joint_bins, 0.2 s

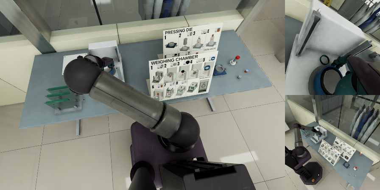R joints -59 66 -32 77 -12 32 86, 586 300 98, -1 -1 -100, 87 -49 0, 86, tips 15 -4 124, 24 97 125, 6 98 125, -10 40 66, -22 39 59. Torso joints 783. Base. Camera 3 147 846, 42 -7 -91, -16 -99 0

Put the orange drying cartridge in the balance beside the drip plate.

128 120 128 131 127 132 124 229 128 128 128 128 128 128 128 128 128 128 128 128 128 128 128 128 128 128 128
